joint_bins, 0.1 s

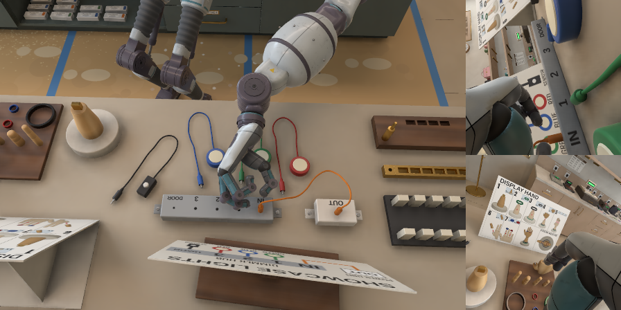R joints 153 26 -81 118 84 -99 91, 597 72 322, 0 0 -100, 100 0 0, 119, tips 21 -14 152, 30 130 154, 6 130 155. L joints -23 78 47 119 -6 -37 17, 684 678 63, 54 78 -31, -84 53 -11, 16, tips 24 -33 133, 26 -84 135, 9 -54 93. Torso joints 269. Camera 975 750 820, -44 -20 -88, -42 91 0

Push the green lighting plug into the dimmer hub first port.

128 128 128 128 128 128 128 255 128 128 128 128 128 128 128 128 128 124 127 140 131 160 127 113 56 128 128 127 128 128 128 128 128 128 128
